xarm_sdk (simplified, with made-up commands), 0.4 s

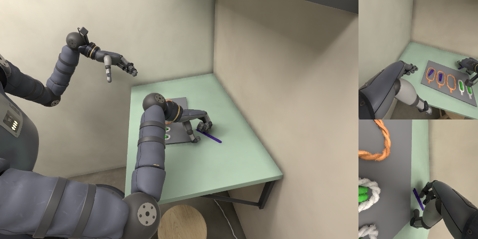R 601 -153 2, 18 -59 -78, 96 28 1, 19, tips 17 23 106, 17 71 108, 6 43 74, -10 40 66, -22 39 60. L 456 231 143, 3 -69 -72, -99 -14 9, 96, tips 15 12 123, 21 -106 124, 4 -106 125, -13 -107 122, -28 -104 102. Base. Camera 324 -533 491, 34 69 -65, 86 -51 -10
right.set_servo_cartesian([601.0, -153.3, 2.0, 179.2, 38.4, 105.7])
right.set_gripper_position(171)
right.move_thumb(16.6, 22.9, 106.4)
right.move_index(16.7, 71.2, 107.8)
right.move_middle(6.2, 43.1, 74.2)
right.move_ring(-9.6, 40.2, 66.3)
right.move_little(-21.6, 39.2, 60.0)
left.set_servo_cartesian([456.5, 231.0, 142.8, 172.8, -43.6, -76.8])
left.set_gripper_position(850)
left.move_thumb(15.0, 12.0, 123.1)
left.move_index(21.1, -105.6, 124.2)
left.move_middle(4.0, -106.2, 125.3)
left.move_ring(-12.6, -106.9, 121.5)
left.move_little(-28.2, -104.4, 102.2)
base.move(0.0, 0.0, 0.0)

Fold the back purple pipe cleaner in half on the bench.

right.set_servo_cartesian([608.3, -128.9, 11.2, 177.0, 40.7, 104.1])
right.set_gripper_position(116)
right.move_thumb(17.1, 26.8, 106.4)
right.move_index(16.9, 64.8, 107.8)
right.move_middle(6.1, 43.2, 74.3)
right.move_little(-21.5, 39.2, 60.1)
left.set_servo_cartesian([456.7, 231.3, 142.6, 172.7, -43.6, -76.8])
base.move(0.1, 0.0, 0.0)
